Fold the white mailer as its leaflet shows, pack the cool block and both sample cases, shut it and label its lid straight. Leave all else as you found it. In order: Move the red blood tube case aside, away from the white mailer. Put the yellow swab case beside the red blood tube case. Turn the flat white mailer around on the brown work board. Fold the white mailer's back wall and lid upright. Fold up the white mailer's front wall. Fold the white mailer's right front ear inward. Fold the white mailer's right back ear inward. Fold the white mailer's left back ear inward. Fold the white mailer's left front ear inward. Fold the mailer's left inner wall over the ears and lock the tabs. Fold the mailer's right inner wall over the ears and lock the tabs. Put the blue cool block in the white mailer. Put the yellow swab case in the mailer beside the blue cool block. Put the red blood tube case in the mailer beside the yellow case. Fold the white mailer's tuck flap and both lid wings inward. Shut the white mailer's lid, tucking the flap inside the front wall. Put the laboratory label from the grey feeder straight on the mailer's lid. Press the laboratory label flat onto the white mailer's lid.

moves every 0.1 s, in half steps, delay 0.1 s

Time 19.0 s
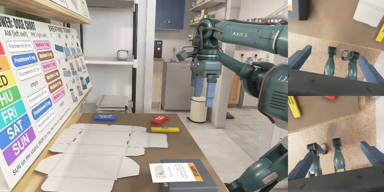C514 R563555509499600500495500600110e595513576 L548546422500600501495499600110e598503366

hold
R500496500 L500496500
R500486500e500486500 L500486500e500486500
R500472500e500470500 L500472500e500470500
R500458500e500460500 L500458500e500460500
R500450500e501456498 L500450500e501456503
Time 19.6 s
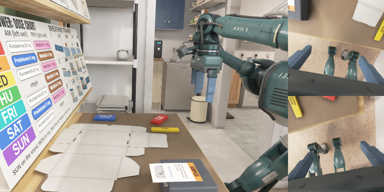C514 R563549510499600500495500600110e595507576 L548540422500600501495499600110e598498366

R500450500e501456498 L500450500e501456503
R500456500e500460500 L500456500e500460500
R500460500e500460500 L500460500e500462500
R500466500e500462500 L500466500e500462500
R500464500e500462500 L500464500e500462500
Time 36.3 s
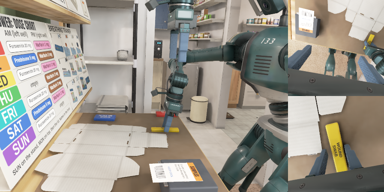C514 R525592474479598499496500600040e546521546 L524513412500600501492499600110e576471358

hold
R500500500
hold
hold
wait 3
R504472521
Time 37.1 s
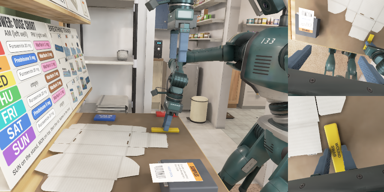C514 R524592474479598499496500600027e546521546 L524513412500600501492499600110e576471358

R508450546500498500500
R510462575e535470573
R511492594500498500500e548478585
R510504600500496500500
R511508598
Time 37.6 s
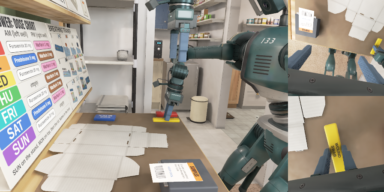C514 R527586491479598498494500600027e557515565 L524514412500600501492499600110e576471358

R511520587501498498500
R511536570
R504532541
R501518514500500500517
R500506500
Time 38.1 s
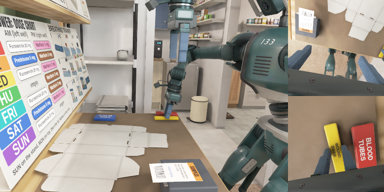C514 R529592510479598499492500600027e568517576 L524513412500600501492499600110e576471358

hold
hold
hold
hold
R500494500
R500462500
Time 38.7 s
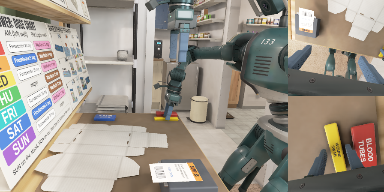C514 R529592509479598499492500600044e567517576 L524513412500600501492499600110e576471358

R499434502e508470509
R500450500e504476505
R500482500e500490500
hold
hold
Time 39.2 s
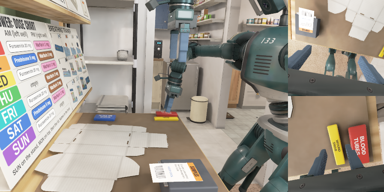C514 R529582509479598499492500600044e569512577 L524514412500600501492499600110e575471358

R449498480500500509506 L495538529502476501496
R398496461499500518500 L490578559502450501500
R379498454498500520500e444502445 L485596567500442500500
R379496454498500520500e448500443 L486594568502440501500e464510544
R381494455497500521500e451504440 L489592567503440502500e463510548
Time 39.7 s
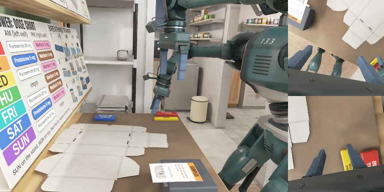C514 R505582501467594498493500600050e557513566 L522532426500600501453499588106e568473365

R381494455497500521500e455506438 L487592567502442504500
R379494454499500522500 L486592568501442503500
R380494452499500522500 L486592568502442501500
R382494453497500521500 L486592568502442504500
R379494454497498521500e465514416 L486594568502440504500
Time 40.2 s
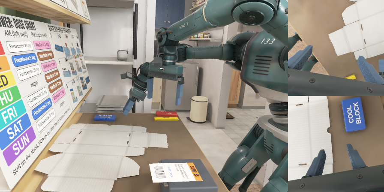C514 R473580488450586496493500600050e546516547 L518558444498600501413497550106e557480382

R379494454499498522500e468512406 L487594567502440504500
R383498454499500522500e475520398 L489594560501442503500
R404520462497500517500e486534403 L490596542501456503500
R425542471498500512500e496542401 L494596527501470503500
R455538481500500509500 L497566514501484503500
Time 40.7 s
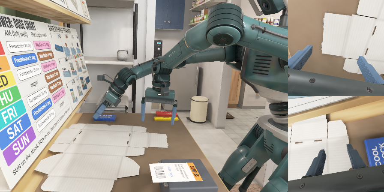C514 R445584478437578495492500600050e541523520 L516584458496600500400496506106e550493400

R483514493 L498524503
hold
L500500500
hold
L499502502
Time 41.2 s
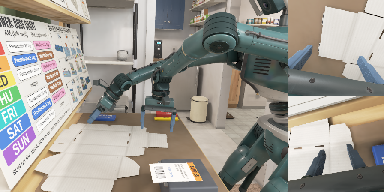C514 R443586477436576495492500600050e541525517 L516587458495600500400495504106e549495401

L500502504
L499504506
L499506506
L499506506
L499504506
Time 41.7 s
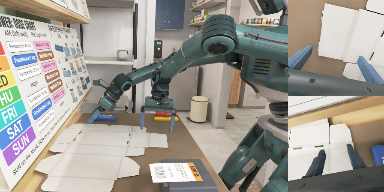C514 R443586477436576495492500600050e541525517 L515588460495600500400495504106e549496402

L498504503
L499506502
L500508500
L500508500
L500508500
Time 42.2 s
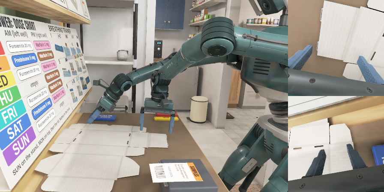C514 R443586477436576495492500600050e541525517 L515590460495600500400495504106e549497403

L502508501
L500508500
L501508498
L501508498
L500508500
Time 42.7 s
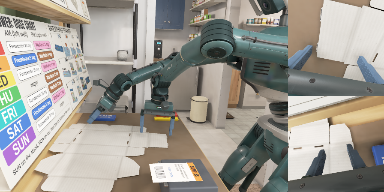C514 R443586477436576495492500600050e541525517 L515592460495600500400495504106e549499403

L498508499
L500508500e500500509
L500508500
R500500500 L499506502
L500508500
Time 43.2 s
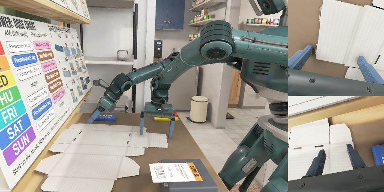C514 R443586477436576495492500600050e541525517 L515594460495600500400495504106e549499404

L500500500
hold
hold
hold
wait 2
R501524507
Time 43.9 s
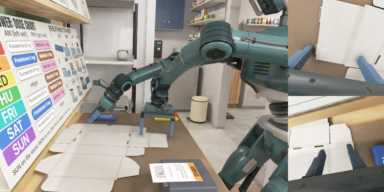C514 R443586477436576495492500600050e541525517 L515594460495600500400495504106e549499404

R501544514
R501544510 L494502494
R501528503 L487502490
R501516498 L482502492500498500500
L482502499
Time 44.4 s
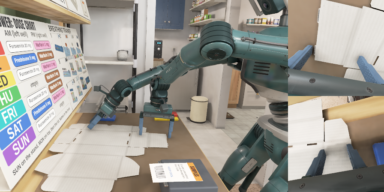C514 R443593479435576495492499600050e542529515 L514594459495600500400495504106e549500404

L483502502
L481500501
L481496501
L485492503
L487486502
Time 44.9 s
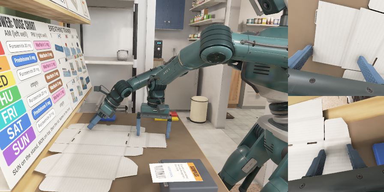C514 R443593479434575496493499600050e542529515 L512594459497600500400497504107e548502404

L487480502
L483474502
L480470503
L476466502
L474466501
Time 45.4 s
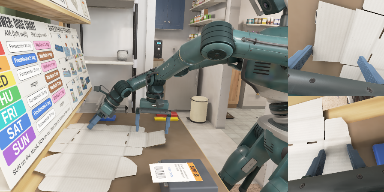C514 R443593479434575496492499600050e542529515 L510588459497600500400497504107e549498403

R505516499 L471470502
L478478502
L509496500e503482495
L539514499e504478489
L544534500e502490492
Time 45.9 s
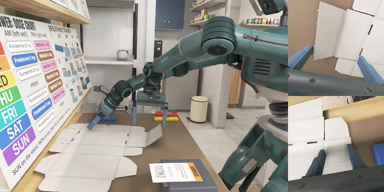C514 R443593479434575496492499600050e542529515 L510583459496600500400496504106e549495402

L532546500
L512544500
L494534499500500500486
L488514500501500503500
L490494501500500504477
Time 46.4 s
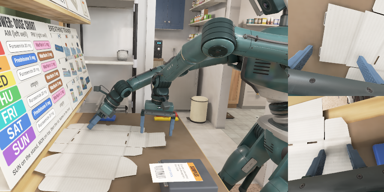C514 R443593479434575496492499600050e542529515 L515593459495600500400495504095e549498403

L492478502501500507500
L493472501502500508478
L486468501501500510500
L484468500500500512478
L478476502
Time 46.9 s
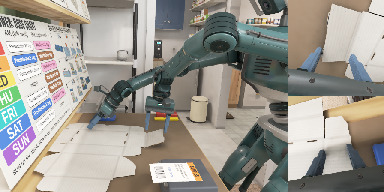C514 R443593480434575496492499600050e542529515 L515586459489599500401489504059e550492401

L474488501501500505480
L472500500500500500500
L475506500500498496484
L487508502500498491500
L490504501501500489487
